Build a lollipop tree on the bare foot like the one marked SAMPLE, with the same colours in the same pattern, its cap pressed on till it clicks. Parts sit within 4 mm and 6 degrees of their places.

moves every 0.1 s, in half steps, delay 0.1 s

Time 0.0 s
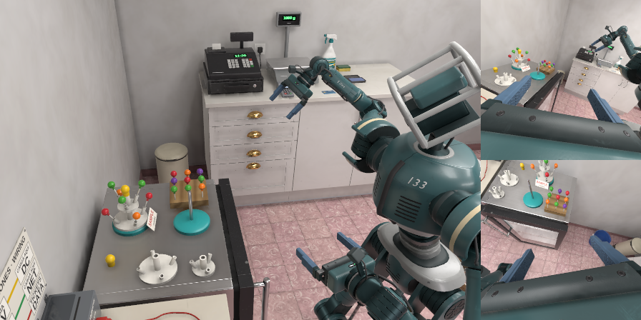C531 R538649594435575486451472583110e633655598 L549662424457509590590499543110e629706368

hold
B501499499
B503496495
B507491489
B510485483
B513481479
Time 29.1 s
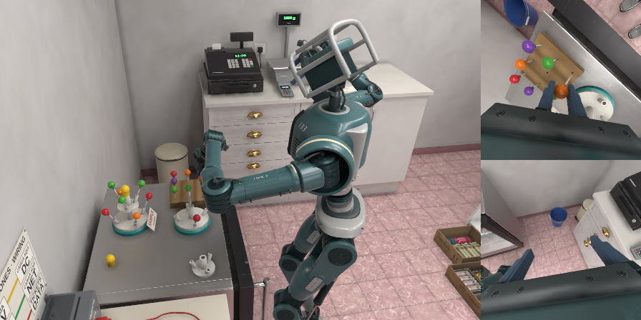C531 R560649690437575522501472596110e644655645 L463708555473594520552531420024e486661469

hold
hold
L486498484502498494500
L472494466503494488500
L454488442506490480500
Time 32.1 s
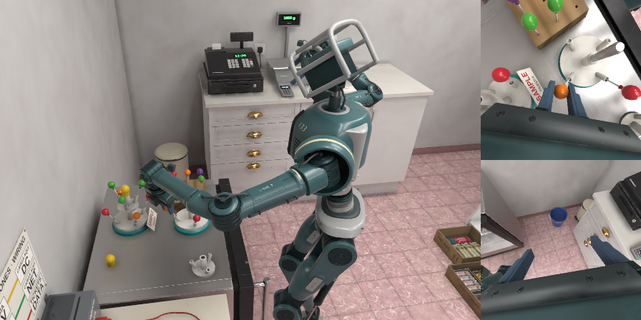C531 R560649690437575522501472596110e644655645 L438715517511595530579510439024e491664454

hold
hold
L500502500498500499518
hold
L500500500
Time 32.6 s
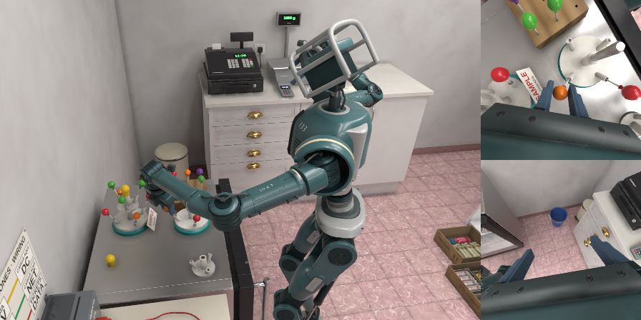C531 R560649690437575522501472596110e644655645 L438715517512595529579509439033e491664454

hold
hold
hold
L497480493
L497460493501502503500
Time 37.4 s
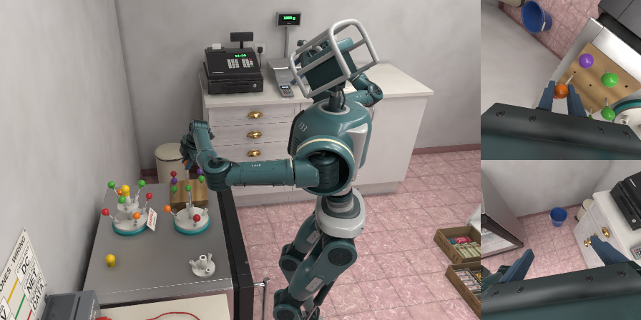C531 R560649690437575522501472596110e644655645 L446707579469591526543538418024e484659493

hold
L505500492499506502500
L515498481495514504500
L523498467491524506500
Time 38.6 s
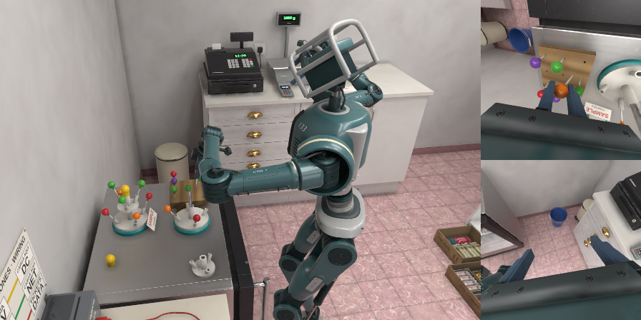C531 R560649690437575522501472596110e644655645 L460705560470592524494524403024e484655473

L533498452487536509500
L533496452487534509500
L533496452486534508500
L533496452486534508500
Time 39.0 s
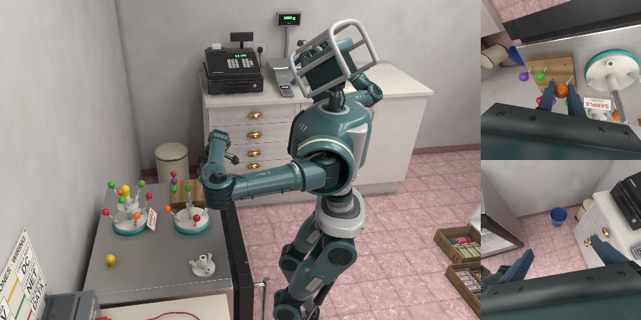C531 R560649690437575522501472596110e644655645 L467704550470593524468514406024e486653463

L534496453486534508500
L532496454487534509500
L532496454487534509500
L530496457489532507500
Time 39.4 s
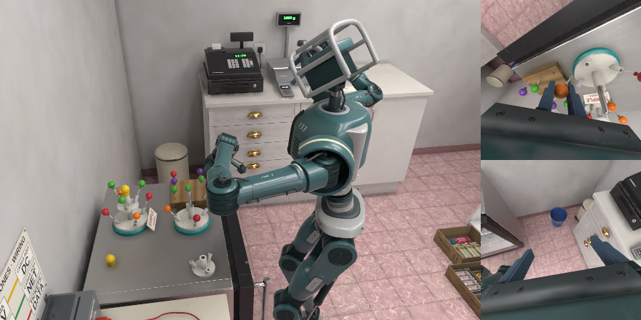C531 R560649690437575522501472596110e644655645 L474703540470593522445503416024e489650454

L526498462490528505500
L519510474491520504500
L510520485493512503500
L504516493
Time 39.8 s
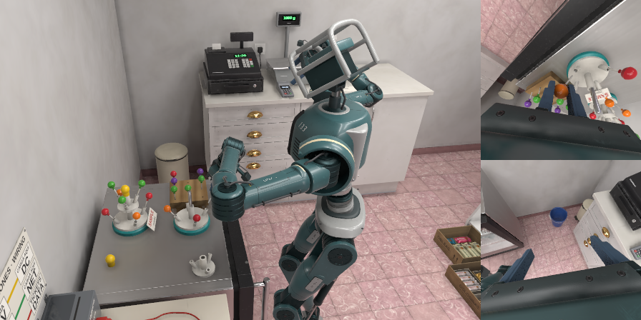C531 R561649690437575522501472596110e644655645 L479704534471593521431495427024e493649447

hold
hold
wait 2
L495508497
L490516494
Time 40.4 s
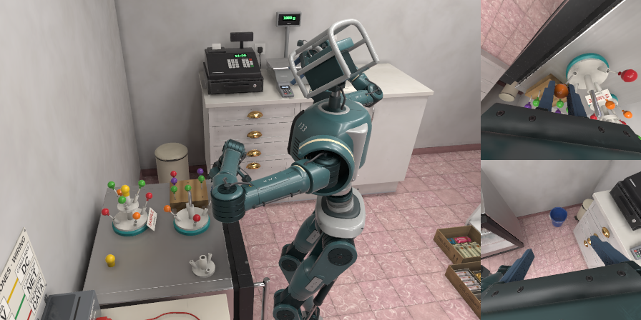C531 R560649690437575522501472596110e644655645 L480706533471593521431494428024e493650447

L488522492
L489522495
L488524497
L488524497
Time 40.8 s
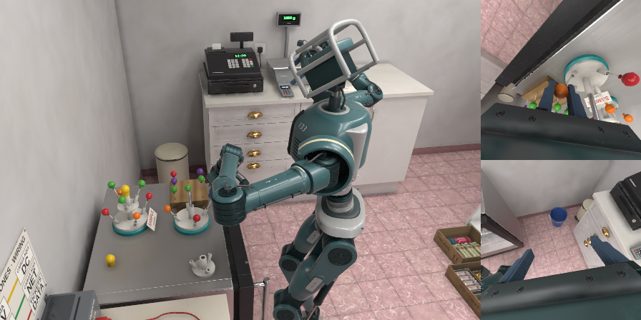C531 R560649690437575522501472596110e644655645 L478710532471593521431494428024e494652445

L489522495
L490520496
L494512498
hold
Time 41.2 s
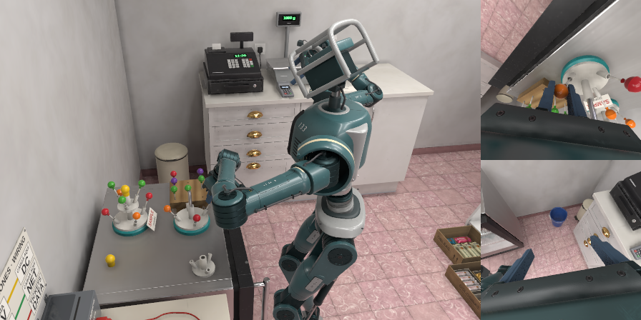C531 R560649690437575522501472596110e644655645 L475714531471593521431494428024e494654445

hold
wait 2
L498502499500500500519
hold
hold
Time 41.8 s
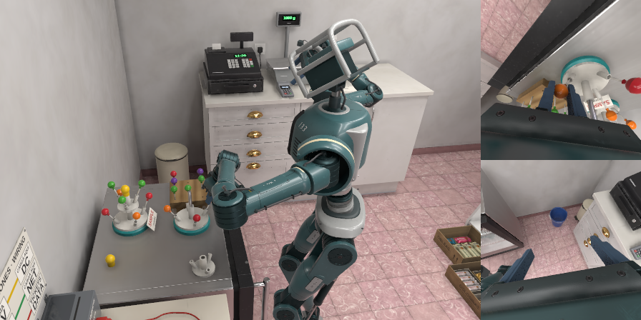C531 R561649690437575522501472596110e644655645 L475715531471593521431494428024e494654445

hold
hold
hold
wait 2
L508478495
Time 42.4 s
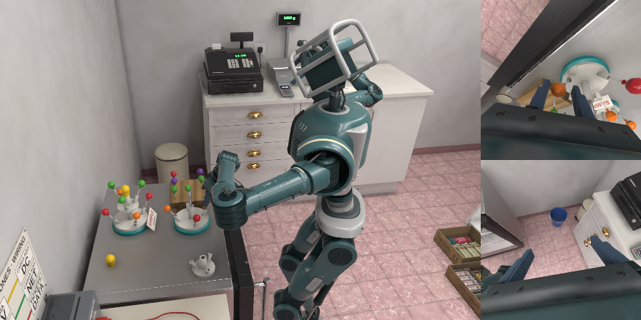C531 R560649690437575522501472596110e644655645 L475715531471593521431494428043e494654445

L511460493501498498500
L502456504505486496500
L487466517509474494500
L475476532511468493500
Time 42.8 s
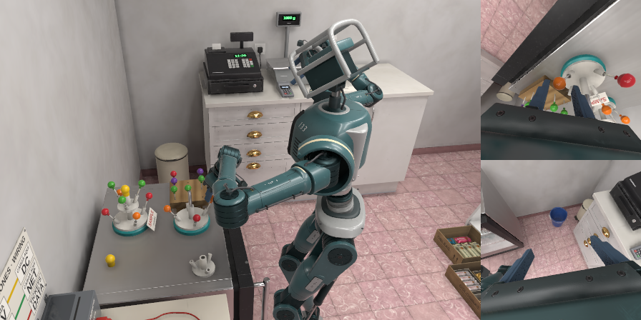C531 R561649690437575522501472596110e644655645 L476709530471593521433496426043e495652444

L469486535513466491500
L468492536514464492500
L468492536514464492500
L466492538514464492500
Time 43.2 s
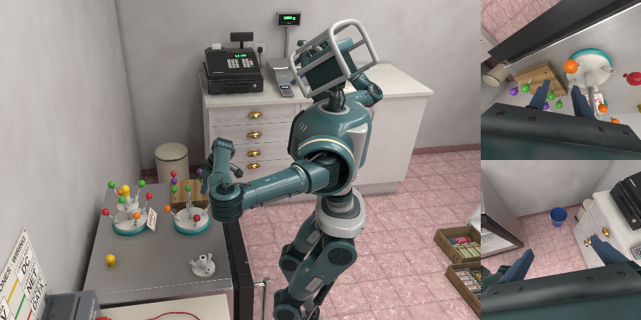C531 R560649690437575522501472596110e644655645 L470705537471593522453506412043e491652450

L468492536514464492500
L468492536514464492500
L468492536514464492500e487496535
L469494537514464492500e488500537
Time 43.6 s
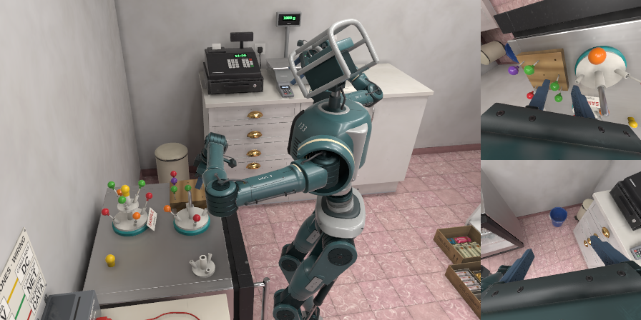C531 R560649690437575522501472596110e644655645 L463703545470592524478518404043e488653457

L468494536514464492500e490506534
L469498535513464491500e491510537
L466500535514464492500e492510535
L468504536514464492500e493510538
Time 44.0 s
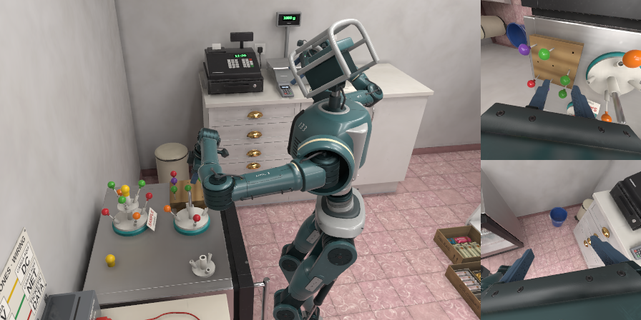C531 R560649690437575522501472596110e644655645 L456702552469592525505528404043e486654465

L468506536514464492500
L469506537514464492500
L468508536514464492500
L468508536514464492500
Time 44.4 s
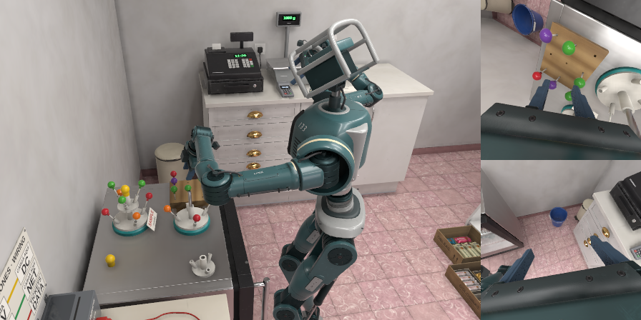C531 R560649690437575522501472596110e644655645 L450703560468591526532536412043e484656473

L469508535514464492500
L469508535513466494500
L468508536513466494500
L470506533511466493500
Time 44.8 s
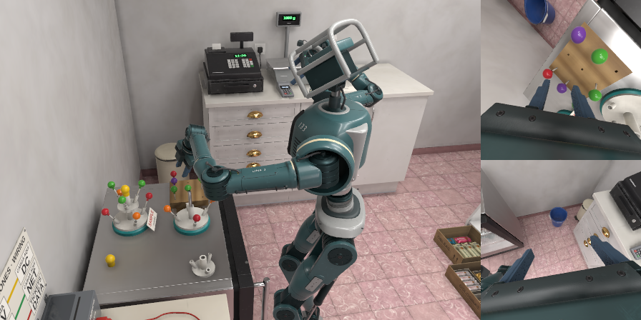C531 R560649690437575522501472596110e644655645 L443705567466591526555541427043e484658481

L475506529511470493500
L481504523510478495500
L486504515507484497500
L491502506
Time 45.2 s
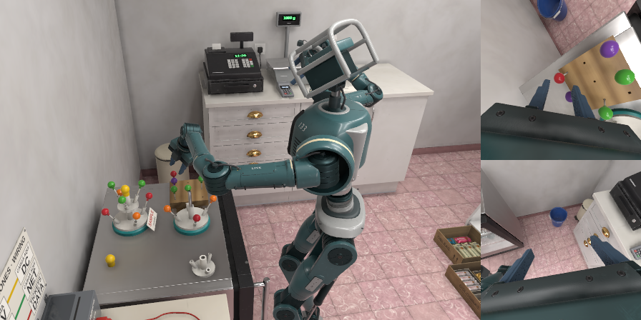C531 R560649690437575522501472596110e644655645 L437707573465590526571543444043e484660489

hold
hold
L500498500
hold
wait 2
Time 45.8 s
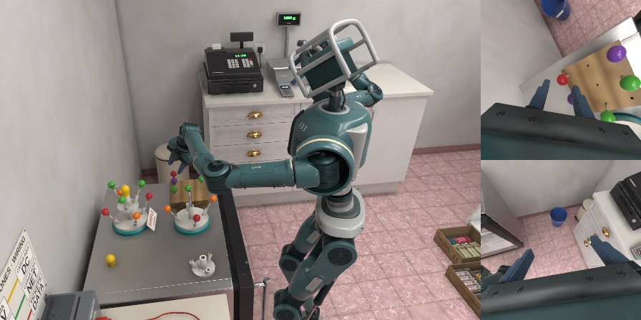C531 R560649690437575522501472596110e644655645 L436707574465590526573544447043e484660491

L495516504
L491532506
L487542509
L486542510
L487538509
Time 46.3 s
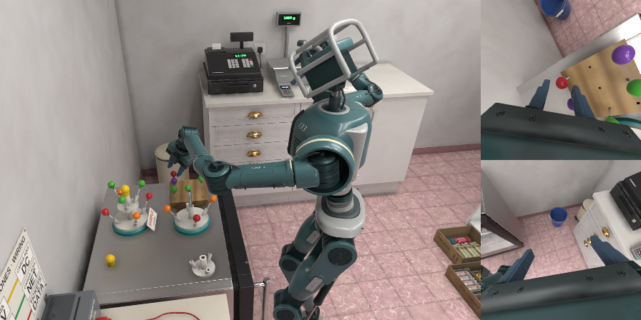C531 R560649690437575522501472596110e644655645 L434712575465590526573544447043e485662493

L490530508
L494516506
hold
hold
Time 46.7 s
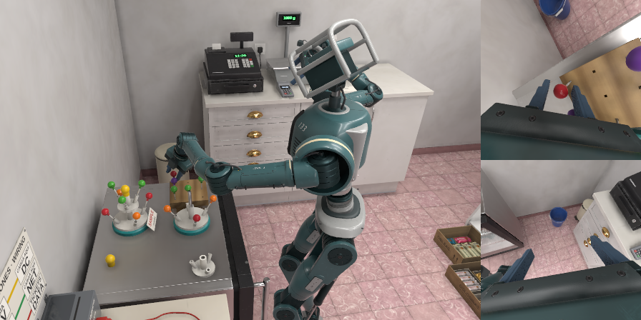C531 R560649690437575522501472596110e644655645 L432718577465590526573543447043e486665496

L500498500500500500475
L500500500
hold
hold
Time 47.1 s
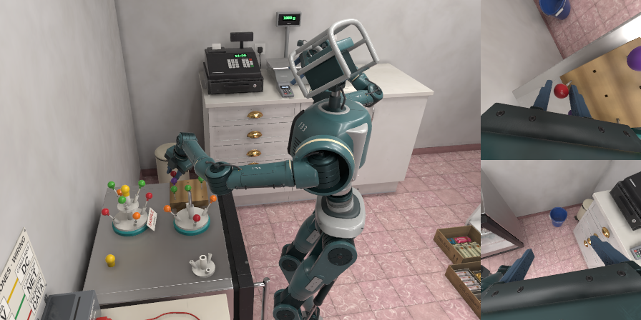C531 R560649690437575522501472596110e644655645 L432718577465590526573543447029e486665496

hold
hold
L500496500500500500493
L500476500500500500504
L500452500
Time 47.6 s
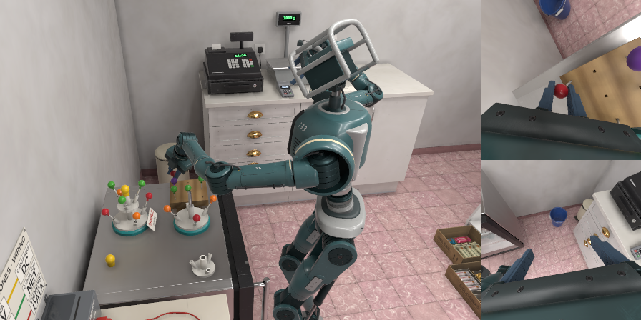C531 R560649690437575522501472596110e644655645 L432717577465590526573543447024e486665496

L500444500
L500452500
L500474500
L500490500
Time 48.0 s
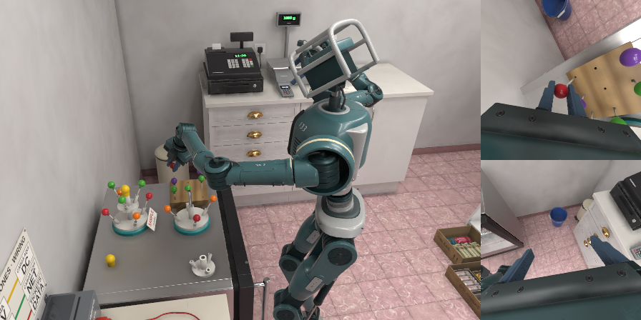C531 R560649690437575522501472596110e644655645 L432707577465590526573544447024e485660495

hold
hold
L502482494494498498500
L503462488488496497500
L509440478480494494500
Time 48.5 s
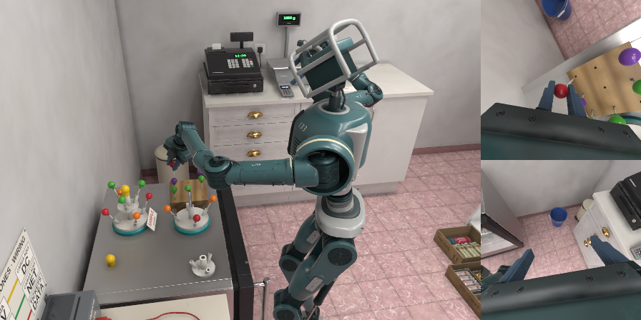C531 R560649690437575522501472596110e644655645 L432706576465591524573542447024e485658496

L516432463474494493500
L529446440469494492500
L539474420467492493500
L543510409467492493500
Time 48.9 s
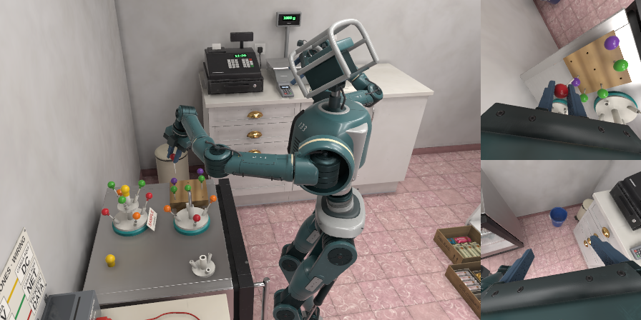C531 R560649690437575522501472596110e644655645 L436693569468595507577530443024e484649497

L543532409468492491500
L538546422470494491500
L530548438474494493500
L519544460483496496500
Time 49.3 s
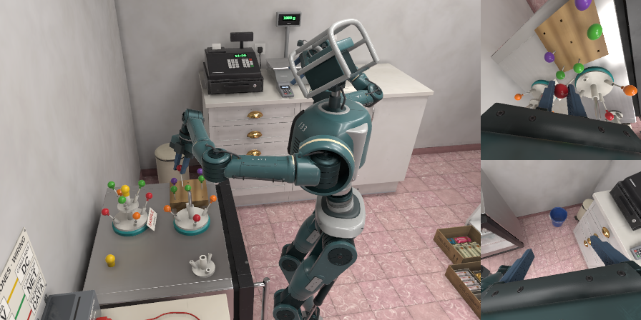C531 R560649690437575522501472596110e644655645 L445698551474595484581513443024e483649489

L508536479492498497500
L504522493
hold
hold
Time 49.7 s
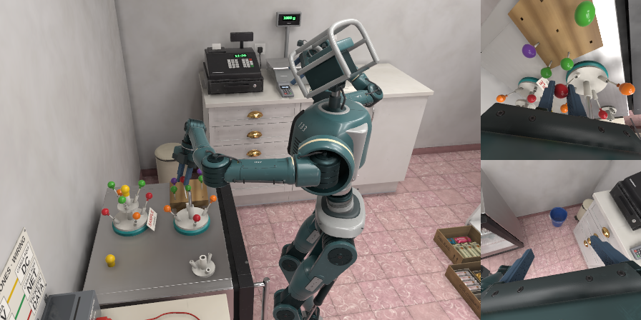C531 R560649690437575522501472596110e644655645 L447705546476594476582507444024e483652487

hold
hold
L500510496
L504518490
L505524489
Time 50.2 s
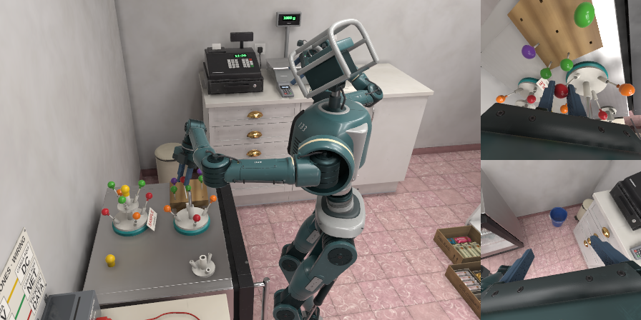C531 R560649690437575522501472596110e644655645 L447706546476594476582507443024e483652487

L505524489
L503524488
L503524488
L505526489
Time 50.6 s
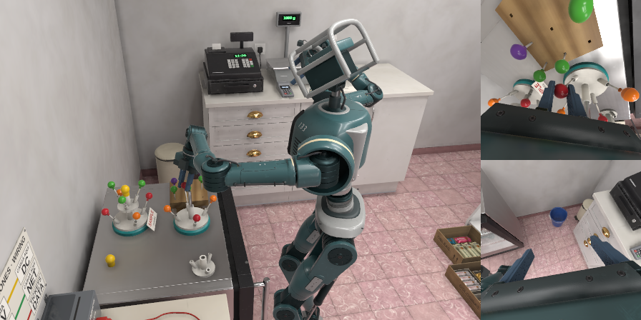C531 R561649690437575522501472596110e644655645 L448710543476594476582507444024e483654484

L504520490
L502512494500500500500
hold
hold
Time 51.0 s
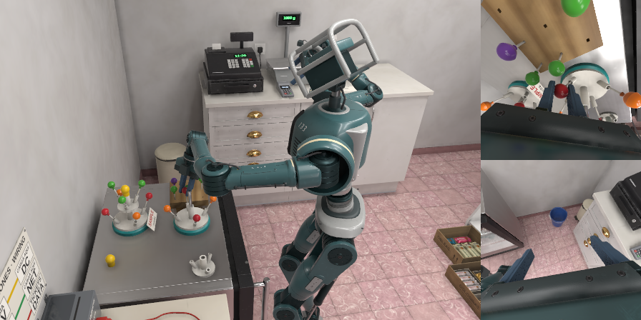C531 R561649690437575522501472596110e644655645 L449714541476594476582507444024e484656482

hold
hold
L500502500500500500519
hold
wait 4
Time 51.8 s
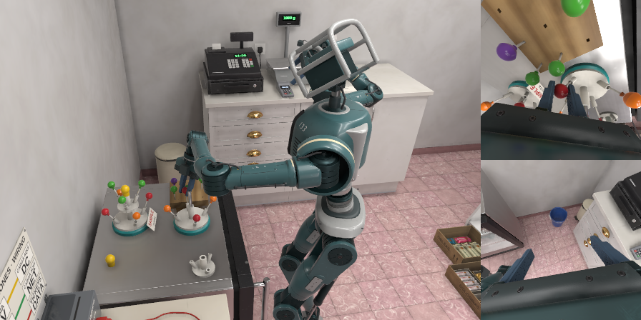C531 R561649690437575522501472596110e644655645 L449715541476594476582506444028e484656483

L500500500
hold
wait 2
L506478506
L511456509500498500497
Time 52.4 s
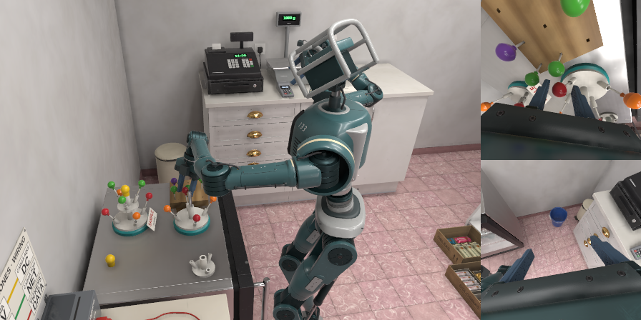C531 R560649690437575522501472596110e644655645 L449715541476594476582507443043e484657483

L513438501505488503500
L514436490510474504500
L511438479514466504500e499466468
L510448473514464504500e502464463
